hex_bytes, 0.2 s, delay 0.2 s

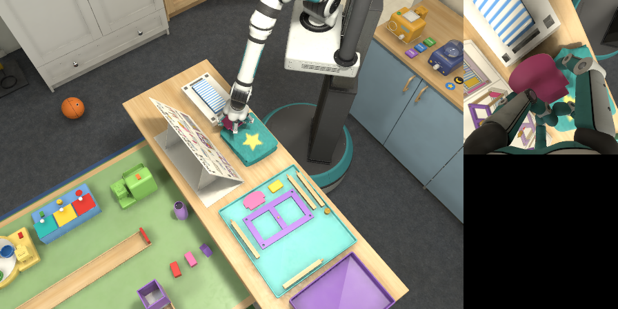R -35 1427 961, -14 98 18, 59 22 -77, 39, tips 0 28 101, 51 -17 147, 16 22 108, -16 22 108, -52 -14 147. Base. Camera 1518, -3 87 48, 100 3 0

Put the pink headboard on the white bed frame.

7FB803802800800800C1780080080080080080080080080080080080080080080098A668804
